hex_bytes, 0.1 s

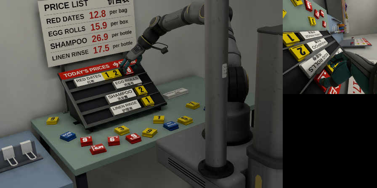R -75 406 1432, -29 84 46, -78 7 -62, 46, tips 12 9 104, 18 67 105, 3 68 105. Base. Camera 574, -2 34 94, 100 7 0

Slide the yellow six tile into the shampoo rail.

8E68B77C17C787D616554800800800800800800800800800800800800
